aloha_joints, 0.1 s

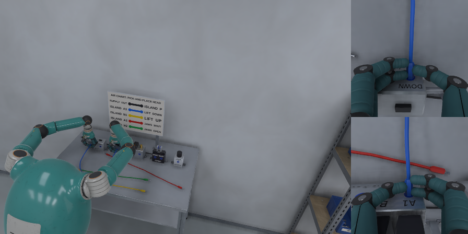R joints 97 27 -66 56 82 -91 -47, 596 -41 42, -1 1 -100, -9 100 1, 5, tips 0 -12 130, 12 9 132, -12 10 131. L joints 90 46 -65 74 83 -91 -41, 581 165 42, 0 1 -100, -5 100 1, 5, tips 0 13 130, 12 -9 131, -12 -9 131. Torso joints 450. Base. Camera -706 -775 1258, 83 19 -52, 27 -96 8
[1.572, 0.802, -1.131, 1.291, 1.451, -1.589, -0.718, 0.04, 0.000, 0.013, 0.130, 0.012, -0.009, 0.131, -0.012, -0.009, 0.131, 1.694, 0.465, -1.160, 0.971, 1.437, -1.583, -0.819, 0.04, 0.000, -0.012, 0.130, 0.012, 0.009, 0.132, -0.012, 0.010, 0.131, 0.450, 0.000, 0.000, 0.000]

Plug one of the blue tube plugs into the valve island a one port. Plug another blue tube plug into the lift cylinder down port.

[1.572, 0.802, -1.130, 1.294, 1.453, -1.592, -0.716, 0.00, 0.000, 0.003, 0.124, 0.012, -0.001, 0.126, -0.012, -0.001, 0.126, 1.692, 0.468, -1.159, 0.977, 1.438, -1.586, -0.815, 0.00, 0.000, 0.005, 0.118, 0.012, -0.006, 0.122, -0.012, -0.006, 0.121, 0.450, 0.000, 0.000, 0.000]
